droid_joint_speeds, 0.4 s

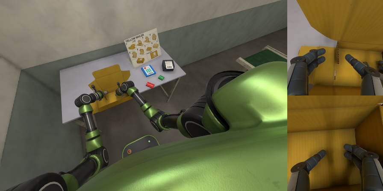R joints -16 12 86 31 -69 90, 621 -40 23, 44 -6 -90, 2 -100 7, 45, tips 0 -32 145, 12 30 147, -12 30 146. L joints -3 6 104 40 -75 81, 627 132 109, 61 0 -79, 1 -100 1, 50, tips 0 35 146, 12 -32 146, -12 -32 146. Torso joints 612. Base. Camera 89 -29 821, 45 -21 -87, -42 -91 0

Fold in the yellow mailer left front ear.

[0.00, 0.00, 0.00, 0.00, 0.00, 0.00, 0.58, 0.000, 0.000, 0.000, 0.000, 0.000, 0.000, 0.000, 0.000, 0.000, 0.31, -0.37, 0.51, 0.11, -0.46, 0.01, 0.61, 0.000, 0.000, 0.000, 0.000, 0.000, 0.000, 0.000, 0.000, 0.000, 0.000, 0.000, 0.000, 0.000]
